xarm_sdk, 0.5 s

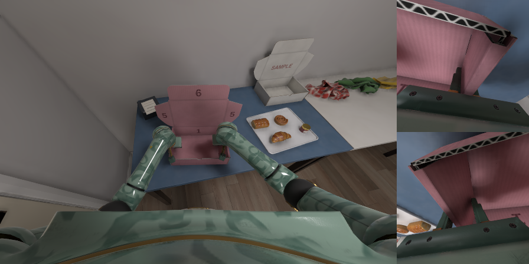R 464 -134 44, 35 -13 -93, 1 99 -13, 39. L 459 136 19, 33 1 -94, -3 100 0, 9. Base. Head 0 55. Camera 108 -1 654, 57 0 -82, 0 -100 0
right.set_servo_cartesian([464.3, -133.8, 43.5, -171.9, 20.2, -177.5])
right.set_gripper_position(305)
left.set_servo_cartesian([458.9, 136.2, 19.1, 179.9, 19.2, -178.4])
left.set_gripper_position(70)
base.move(0.0, 0.0, 0.0)
head.move(0.0, 55.0)

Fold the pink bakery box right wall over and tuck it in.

right.set_servo_cartesian([463.7, -138.2, 33.9, -172.4, 19.6, -177.4])
right.set_gripper_position(204)
left.set_servo_cartesian([459.0, 134.7, 11.8, 180.4, 19.8, -178.3])
left.set_gripper_position(4)
base.move(0.0, -0.2, 0.0)
head.move(-0.1, 55.0)
